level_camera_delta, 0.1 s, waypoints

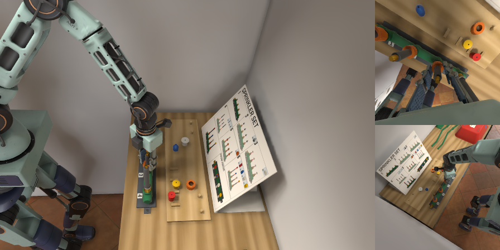R -86 817 581, 0 100 0, 76 0 -64, 34. Base. Camera 912, 6 72 69, 100 -8 0

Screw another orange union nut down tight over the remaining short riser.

R500501500499604500466 B500500500
